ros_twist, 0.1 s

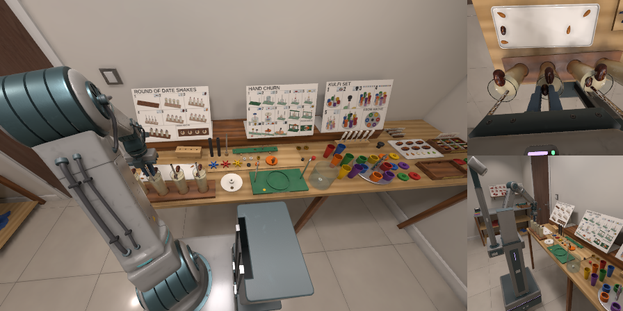R 245 -388 171, -1 7 -100, -100 -3 0, 14. Base. Head -95 47. Camera -83 70 737, -6 -69 -73, -100 8 0

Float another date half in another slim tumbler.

twist: {linear: {x: 0.000, y: 0.000, z: 0.000}, angular: {x: 0.00, y: 0.00, z: 0.00}}
gripper: {position: 0.018}
cmd_vel: {linear: {x: 0.000, y: 0.000}, angular: {z: 0.00}}
head: {pan: 0.00, tilt: 0.00}
